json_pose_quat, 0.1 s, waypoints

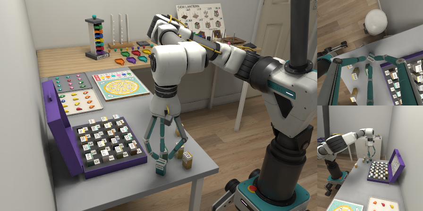R 634 0 79, 0 0 -100, 59 -81 0, 30, tips 0 -21 199, 19 11 199, -18 11 199. Base. Camera 947 534 594, -42 -76 -49, -88 47 3
{"arm": {"position": [0.634, 0.000, 0.079], "rotation": [0.001, -0.951, -0.308, 0.000], "gripper": 0.030, "thumb": [0.000, -0.021, 0.199], "index": [0.019, 0.011, 0.199], "middle": [-0.018, 0.011, 0.199]}, "base": [0.000, 0.000, 0.000]}

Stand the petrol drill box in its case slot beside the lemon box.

{"arm": {"position": [0.634, 0.000, 0.055], "rotation": [0.000, -0.949, -0.315, 0.001], "index": [0.018, 0.010, 0.199]}}
